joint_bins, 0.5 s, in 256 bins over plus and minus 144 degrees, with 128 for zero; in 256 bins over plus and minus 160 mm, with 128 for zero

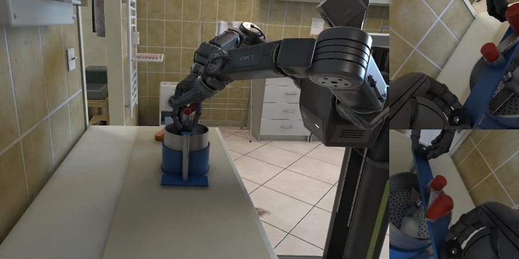R joints 125 34 -119 104 100 -42 25, 533 -57 995, 1 -1 -100, 74 68 0, 19, tips 6 25 104, 19 54 105, 4 58 105, -10 51 102, -23 54 92. L joints 129 45 -124 111 89 -47 44, 535 140 996, 1 -1 -100, -92 40 -1, 19, tips 16 -25 104, 19 -56 105, 4 -56 105, -10 -52 102, -23 -53 92. Torso joints 626. Base. Camera 538 997 1275, -3 -95 -32, -100 1 4

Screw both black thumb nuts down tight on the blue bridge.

132 124 124 130 121 124 150 16 130 113 135 127 136 131 128 132 129 128 128 128 128 128 128 128 128 128 128 128 128 128 13 129 132 130 128 125 129 128 127 128 128 128 128 128 128 128 127 128 128 128
